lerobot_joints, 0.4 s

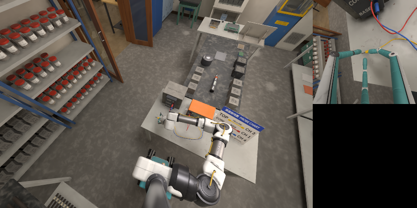R joints 73 22 -102 108 -144 59 64, 482 122 103, 46 36 -81, -63 -51 -58, 27, tips 0 -19 200, 17 10 199, -17 10 200. Torso joints 487. Base. Camera 40 17 1195, 46 16 -87, 33 -94 0
{"j1.pos": 72.5, "j2.pos": 22.2, "j3.pos": -101.7, "j4.pos": 108.0, "j5.pos": -144.3, "j6.pos": 58.9, "j7.pos": 63.6, "grip.pos": 15, "thumb_x.pos": 0.0, "thumb_y.pos": -19.5, "thumb_z.pos": 199.5, "index_x.pos": 17.3, "index_y.pos": 9.8, "index_z.pos": 199.2, "middle_x.pos": -16.9, "middle_y.pos": 10.2, "middle_z.pos": 199.6, "t1.pos": 487.5, "forward.pos": 0.0, "left.pos": 0.0, "turn_left.pos": 0.0}

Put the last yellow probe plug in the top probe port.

{"j1.pos": 73.6, "j2.pos": 21.6, "j3.pos": -108.8, "j4.pos": 103.3, "j5.pos": -139.4, "j6.pos": 42.7, "j7.pos": 48.4, "grip.pos": 15, "thumb_x.pos": 0.0, "thumb_y.pos": -19.5, "thumb_z.pos": 199.6, "index_x.pos": 17.2, "index_y.pos": 9.5, "index_z.pos": 200.0, "middle_x.pos": -17.5, "middle_y.pos": 10.1, "middle_z.pos": 199.9, "t1.pos": 487.0, "forward.pos": 0.2, "left.pos": -0.1, "turn_left.pos": 0.0}
